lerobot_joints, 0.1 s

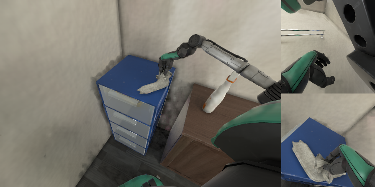R joints 42 71 -31 90 92 -62 -20, 534 -386 286, -2 8 -100, 88 47 2, 2, tips 15 35 126, 21 53 126, 4 52 126, -13 47 122, -28 49 109. L joints -55 13 -5 100 4 70 -1, 199 194 121, 93 -18 -31, -31 5 -95, 42, tips 15 -18 124, 21 -75 125, 4 -76 125, -12 -76 122, -27 -78 109. Torso joints 267. Base. Head -25 41. Camera 119 -36 656, 61 -32 -72, -42 -91 4
{"right_j1.pos": 42.4, "right_j2.pos": 70.8, "right_j3.pos": -31.4, "right_j4.pos": 89.7, "right_j5.pos": 91.5, "right_j6.pos": -61.6, "right_j7.pos": -20.0, "right_grip.pos": 2, "right_thumb_x.pos": 15.1, "right_thumb_y.pos": 35.4, "right_thumb_z.pos": 125.6, "right_index_x.pos": 20.7, "right_index_y.pos": 52.7, "right_index_z.pos": 126.3, "right_middle_x.pos": 4.3, "right_middle_y.pos": 52.4, "right_middle_z.pos": 125.7, "right_ring_x.pos": -12.8, "right_ring_y.pos": 47.2, "right_ring_z.pos": 121.6, "right_little_x.pos": -27.6, "right_little_y.pos": 49.4, "right_little_z.pos": 109.5, "left_j1.pos": -54.6, "left_j2.pos": 13.0, "left_j3.pos": -5.3, "left_j4.pos": 100.5, "left_j5.pos": 4.1, "left_j6.pos": 69.5, "left_j7.pos": -0.5, "left_grip.pos": 44, "left_thumb_x.pos": 14.6, "left_thumb_y.pos": -18.1, "left_thumb_z.pos": 124.4, "left_index_x.pos": 21.0, "left_index_y.pos": -75.1, "left_index_z.pos": 125.2, "left_middle_x.pos": 4.1, "left_middle_y.pos": -75.6, "left_middle_z.pos": 124.9, "left_ring_x.pos": -12.4, "left_ring_y.pos": -76.1, "left_ring_z.pos": 121.7, "left_little_x.pos": -27.3, "left_little_y.pos": -78.0, "left_little_z.pos": 109.1, "t1.pos": 267.1, "forward.pos": 0.0, "left.pos": 0.0, "turn_left.pos": 0.0, "pan.pos": -25.2, "tilt.pos": 41.2}

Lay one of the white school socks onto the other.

{"right_j1.pos": 38.7, "right_j2.pos": 70.7, "right_j3.pos": -32.1, "right_j4.pos": 90.8, "right_j5.pos": 90.9, "right_j6.pos": -57.4, "right_j7.pos": -20.2, "right_grip.pos": 0, "right_thumb_x.pos": 17.1, "right_thumb_y.pos": 58.2, "right_thumb_z.pos": 116.9, "right_index_x.pos": 19.7, "right_index_y.pos": 39.6, "right_index_z.pos": 121.4, "right_middle_x.pos": 4.0, "right_middle_y.pos": 47.4, "right_middle_z.pos": 123.4, "right_ring_x.pos": -12.7, "right_ring_y.pos": 47.0, "right_ring_z.pos": 121.5, "right_little_x.pos": -27.5, "right_little_y.pos": 49.3, "right_little_z.pos": 109.5, "left_j1.pos": -54.6, "left_j2.pos": 13.0, "left_j3.pos": -5.3, "left_j4.pos": 100.4, "left_j5.pos": 4.1, "left_j6.pos": 69.6, "left_j7.pos": -0.5, "left_grip.pos": 44, "left_thumb_x.pos": 14.6, "left_thumb_y.pos": -17.9, "left_thumb_z.pos": 124.4, "left_index_x.pos": 21.0, "left_index_y.pos": -74.9, "left_index_z.pos": 125.2, "left_middle_x.pos": 4.1, "left_middle_y.pos": -75.8, "left_middle_z.pos": 124.9, "left_ring_x.pos": -12.5, "left_ring_y.pos": -76.0, "left_ring_z.pos": 121.7, "left_little_x.pos": -27.0, "left_little_y.pos": -77.9, "left_little_z.pos": 109.4, "t1.pos": 267.1, "forward.pos": 0.0, "left.pos": 0.0, "turn_left.pos": 0.0, "pan.pos": -25.1, "tilt.pos": 41.2}
